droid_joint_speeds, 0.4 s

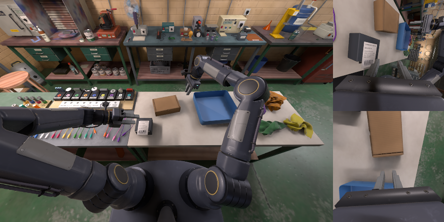R joints 8 55 29 56 -30 79 -85, 611 -145 136, -6 24 -97, 97 23 0, 20. L joints 32 12 6 126 48 56 -50, 364 173 169, 25 -81 -53, 8 -53 85, 51. Torso joints 373. Base. Head 0 54. Camera 46 1 690, 59 0 -81, 0 -100 0

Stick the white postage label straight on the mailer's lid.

[0.00, 0.00, 0.00, 0.00, 0.00, 0.00, 0.00, 0.81, 0.44, -0.17, -0.37, 0.54, 0.42, 0.14, 0.09, 0.53, 0.000, 0.000, 0.000, 0.000, 0.00, 0.00]
